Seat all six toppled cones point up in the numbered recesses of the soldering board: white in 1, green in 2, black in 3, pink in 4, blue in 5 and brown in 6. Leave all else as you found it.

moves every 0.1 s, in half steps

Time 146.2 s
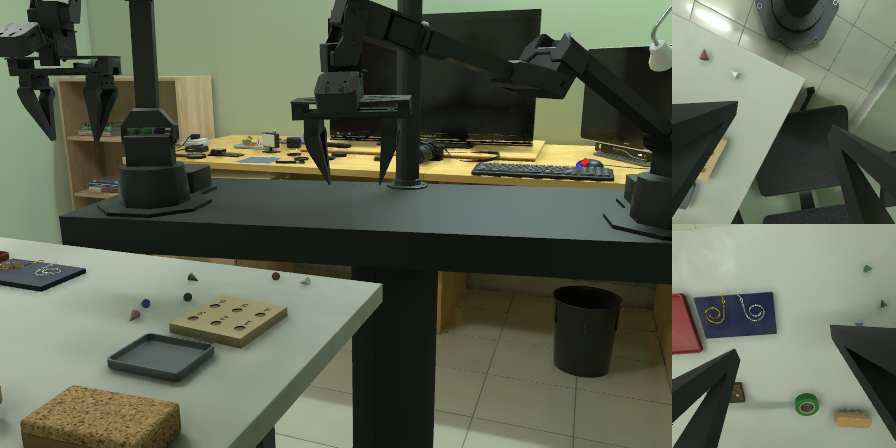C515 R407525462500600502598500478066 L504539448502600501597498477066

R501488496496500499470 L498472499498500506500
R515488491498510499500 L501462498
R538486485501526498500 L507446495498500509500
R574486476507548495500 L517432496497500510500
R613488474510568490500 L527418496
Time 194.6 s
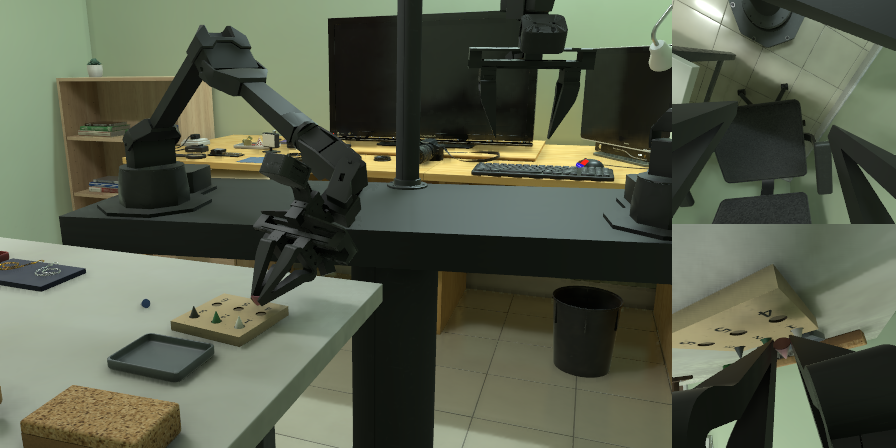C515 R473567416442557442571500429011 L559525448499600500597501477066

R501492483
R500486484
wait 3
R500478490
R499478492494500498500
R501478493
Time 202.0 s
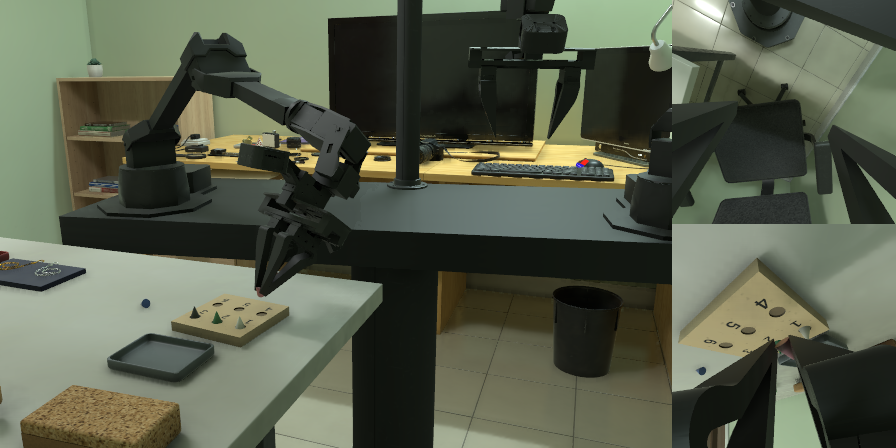C515 R474565417446577465554500416010 L559525448499600500597501477066

R498498493476494529500
R499492494
hold
hold
R508490494494500498500
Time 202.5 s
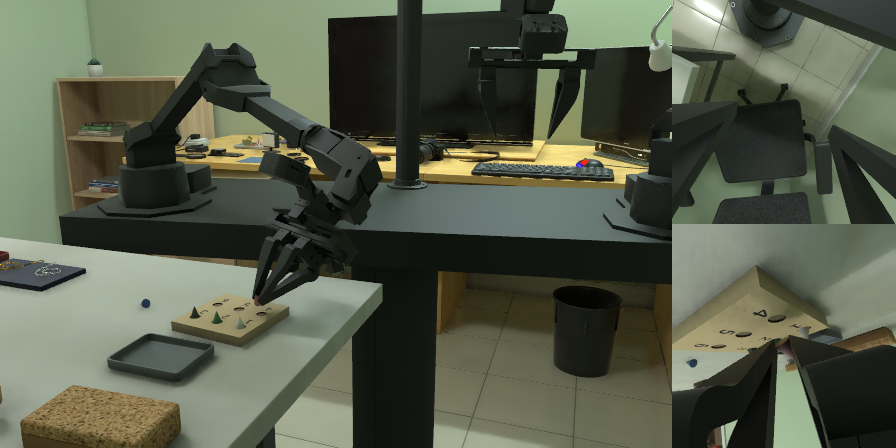C515 R473567416436562455557500418010 L559525448499600500597501477066

R509496492
R510498490494500495500
hold
hold
hold
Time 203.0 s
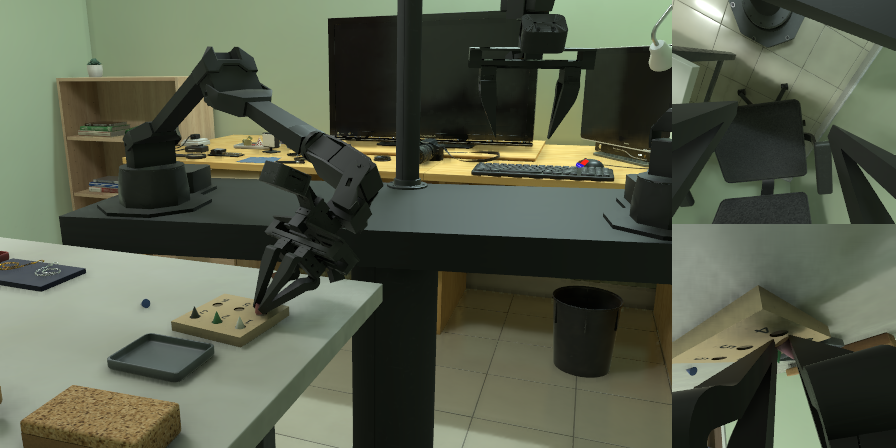C515 R473569416436562455557500418010 L559525448499600500597501477066

R508480491
hold
R509476492
R509464495493500496500
R510452498
R510448498
R513452497
R511468499
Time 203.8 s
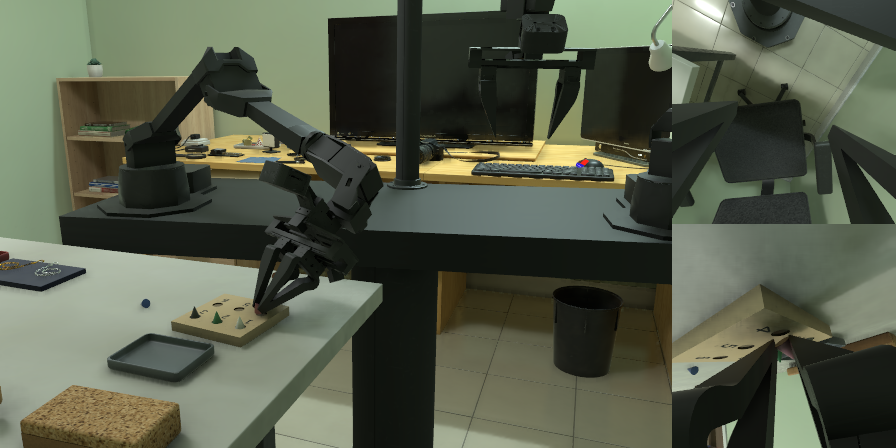C515 R473569416435562456556500417010 L559525448499600500597501477066

R510486500494498498500
R508488499
R510486498
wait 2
R514478496
R518472494
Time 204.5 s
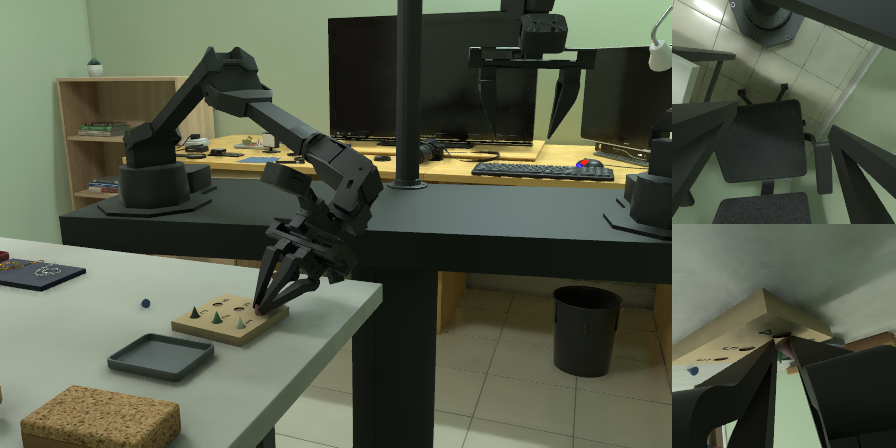C515 R473570416435561455557500418010 L559525448499600500597501477066

R519466492495498496500
R519466492494498498500
R516476493
R515486494494498498500
hold
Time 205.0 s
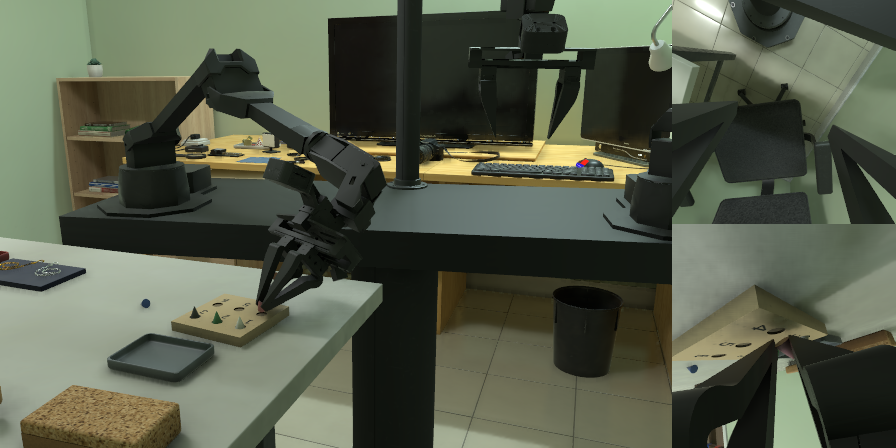C515 R474569416435561455556500417010 L559525448499600500597501477066

hold
hold
hold
R509470492493500496511
R508462491
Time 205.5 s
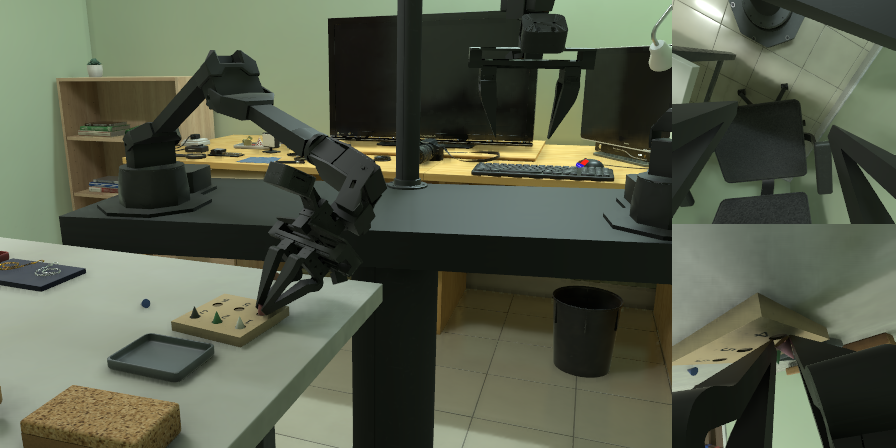C515 R474570416435561455557500418021 L559525448499600500597501477066

R506460489
hold
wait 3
R501440493495502491500
R490420497500508484500
R472406503512520463500
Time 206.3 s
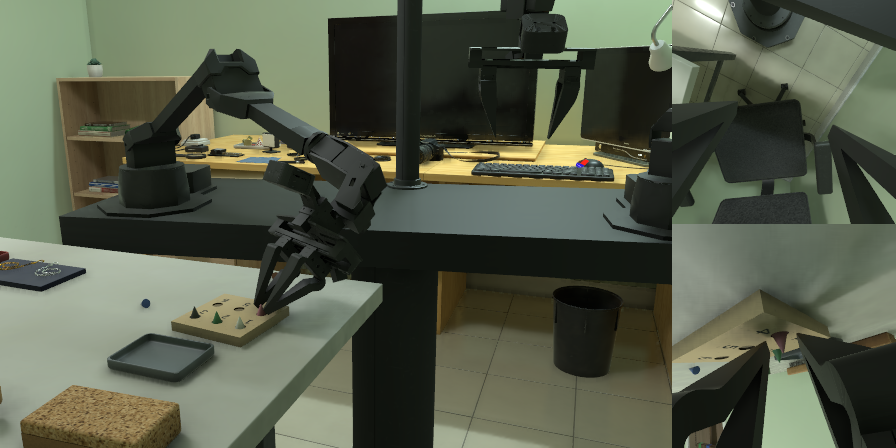C515 R474568417435563457556500417021 L559525448499600500597501477066

R452406505523536441515
R435424503528554419500
R428444503529566405500
R427460510524572395500
R429466517515576393500
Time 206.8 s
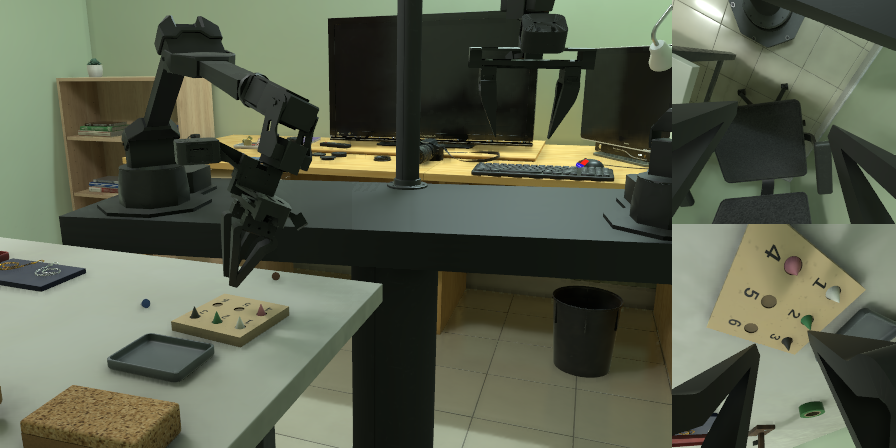C515 R463562420465593491525500403036 L559525448499600500597501477066

R433468525503578396500
R432472529493580401500
R431478531483584411500
R427486528478588423500
R428496524474586440500
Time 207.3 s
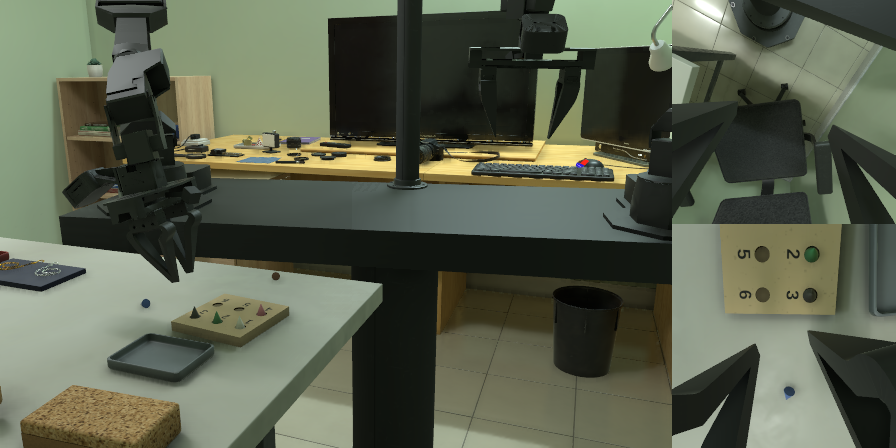C515 R449564427525597494470502405036 L560525448499600500597501477066

R433504522476582457500
R442508520480572471500
R453506516486560483500
R467496509489540491500
R480486499491522495500
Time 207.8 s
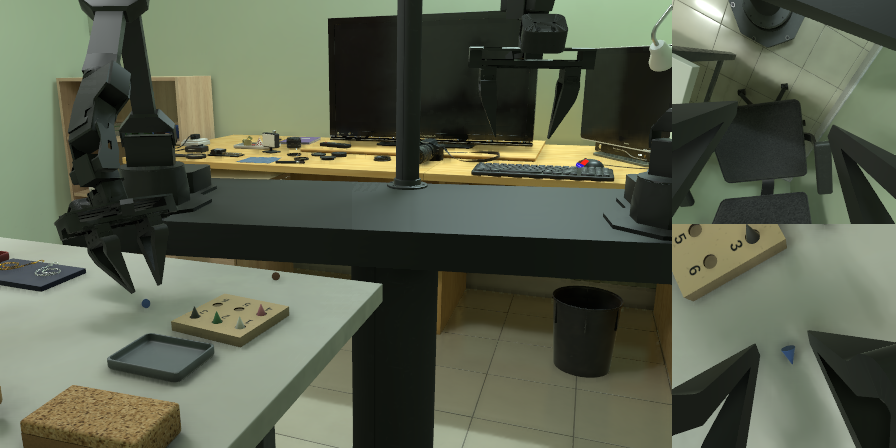C515 R438570432535589471431504428036 L559525448499600500597501477066

hold
hold
R498496493496496499500
R498514496497490500485
R497526497
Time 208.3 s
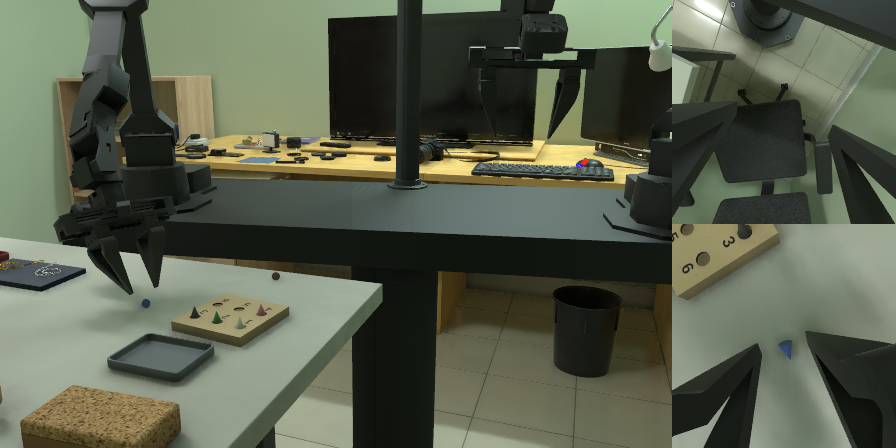C515 R437571433536588470430504429022 L559525448499600500597501477066

R494530498
R494516495
hold
hold
R498490493497500500488
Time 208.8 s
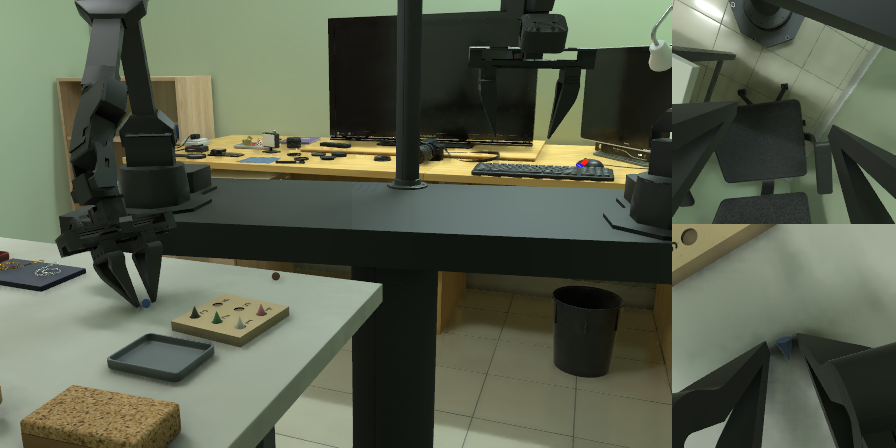C515 R437575433536589471432504427021 L559525448499600500597501477066

R500482490496500499500
R502482488
R500480487
hold
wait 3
R505452481493498499500
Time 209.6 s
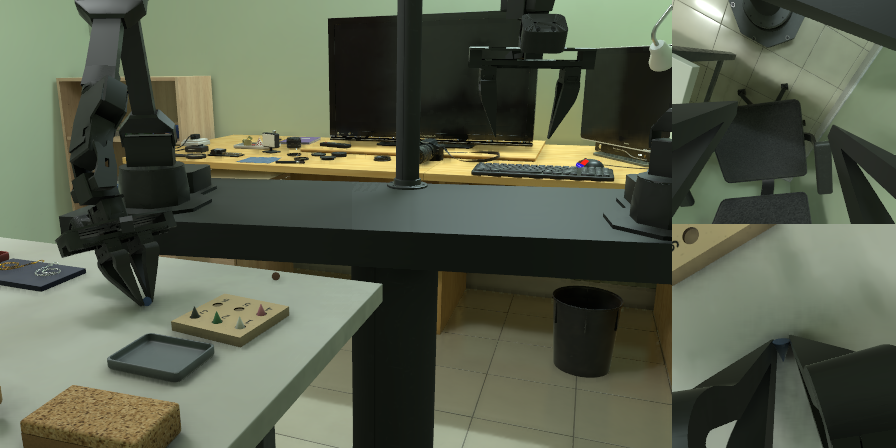C515 R438575433537589472432505427011 L560525448499600500597501477066

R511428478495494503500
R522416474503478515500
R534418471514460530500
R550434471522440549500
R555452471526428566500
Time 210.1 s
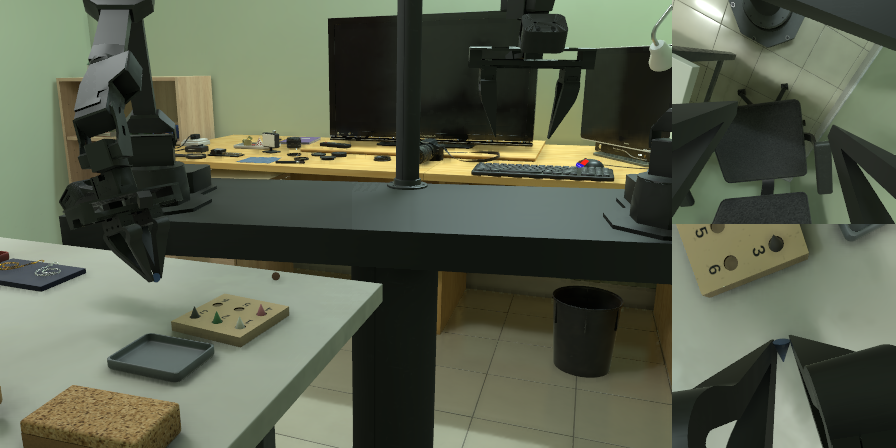C515 R442565430526596489448504415011 L559525448499600500597501477066

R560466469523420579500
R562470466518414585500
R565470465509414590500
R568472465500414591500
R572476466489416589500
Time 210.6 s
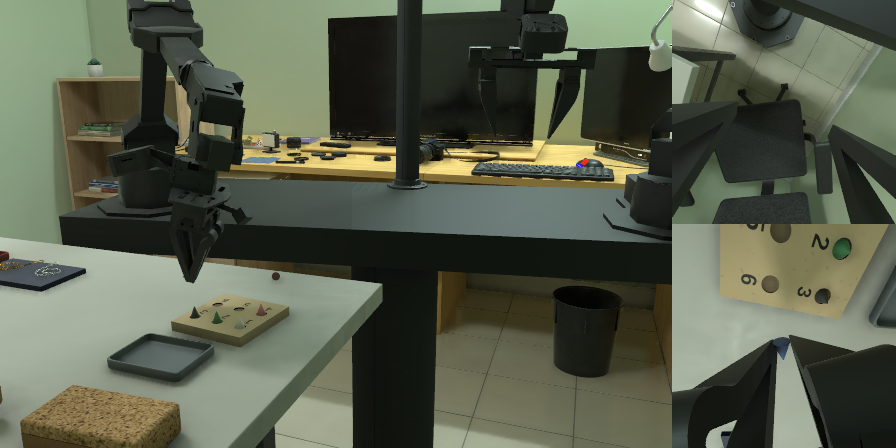C515 R453564425469595500503501400011 L559525448499600500597501477066

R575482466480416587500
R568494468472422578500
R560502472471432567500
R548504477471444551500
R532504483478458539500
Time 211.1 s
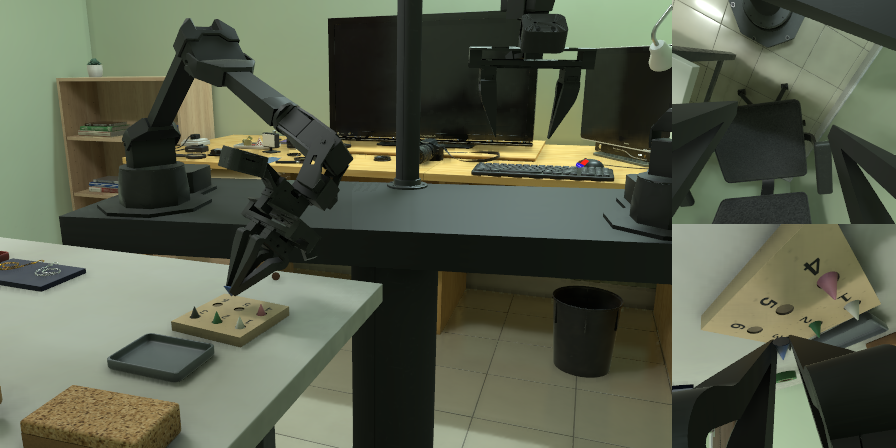C515 R464566421438571466547499412011 L560525448499600500597501477066

R520500488482472524500
hold
hold
hold
R506486492489500507500
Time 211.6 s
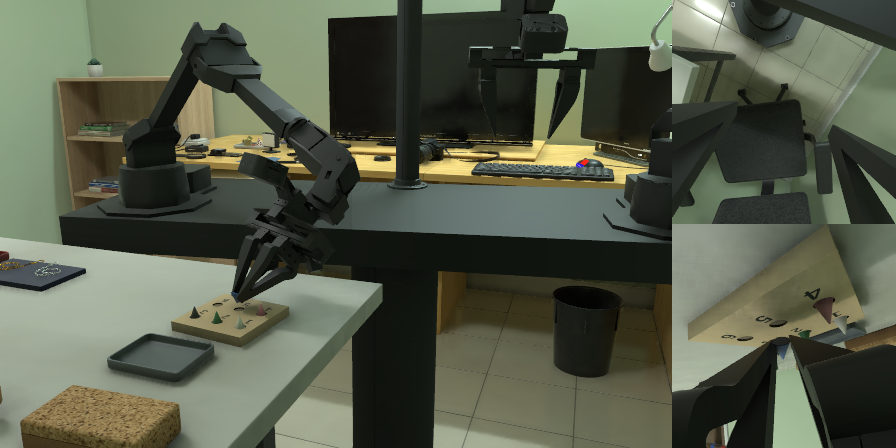C515 R466567420435562455557500418011 L560525448499600500597501477066

R508486491484500513500
R509488489484500513500
R513486490
R513486490489498501500
R512486492
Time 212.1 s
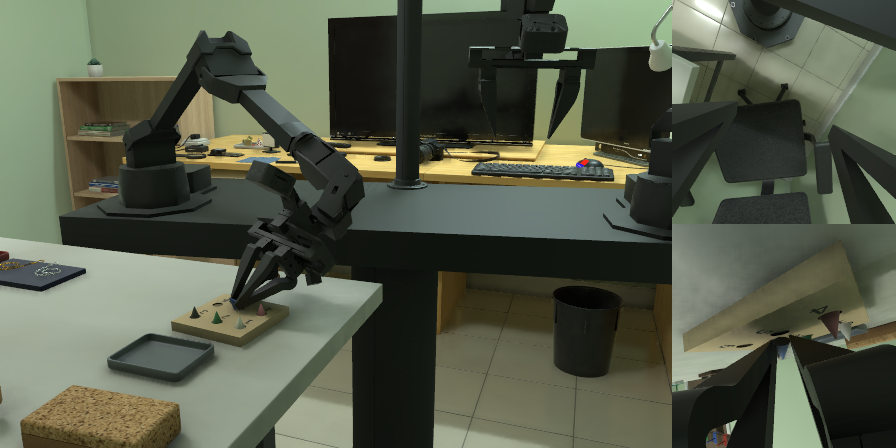C515 R466569420431554452557500418011 L560525448499600500597501477066

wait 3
R511468496
R511456499
R511454499
R511456499
R513470497
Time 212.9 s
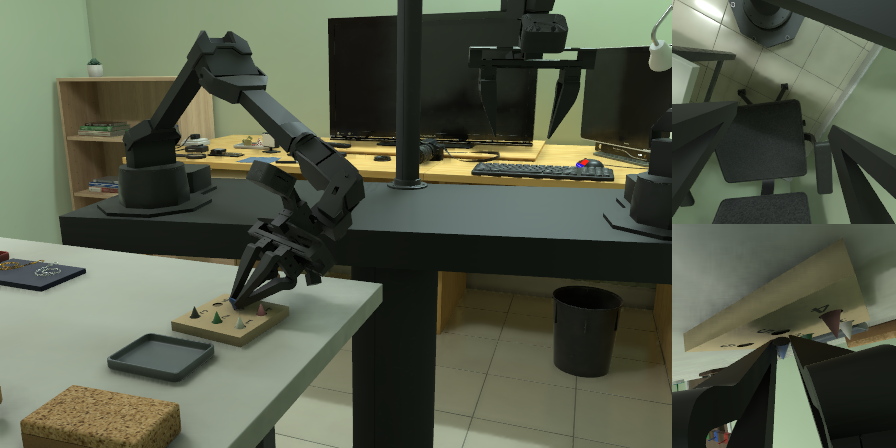C515 R465569420430554452556500417011 L560525448499600500597501477066

R513486497495498496500
R511490496
R510490498
R510490498496500499500
R508488499
hold
